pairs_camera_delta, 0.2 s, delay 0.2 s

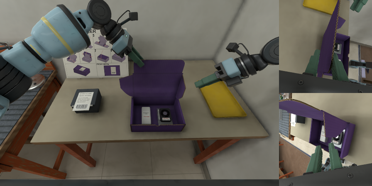R 227 -32 452, -67 37 65, 72 9 69, 16. L 4 -127 486, 65 56 52, 0 68 -73, 26. Base. Head 0 49. Camera 553, 0 -66 -75

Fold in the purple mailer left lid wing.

R: position x=+3 y=-51 z=+11 rotation rx=+13.5 ry=-13.1 rz=-17.5 grip=+11 | L: position x=-77 y=+1 z=+0 rotation rx=-5.7 ry=-3.9 rz=-4.9 | base forward=+0 left=+0 turn_left=+0.0
